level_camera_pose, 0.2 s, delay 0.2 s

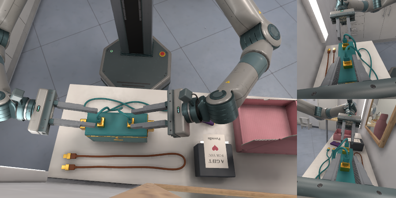R -179 609 186, 95 30 -5, -5 0 -100, 36. L -42 608 182, -87 49 2, 2 0 100, 36. Camera 1594, 0 93 38, 100 1 0
R455652297595530495495500400036 L489652296413549502502500600036

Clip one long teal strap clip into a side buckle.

R447648297595530495495500400036 L497646295
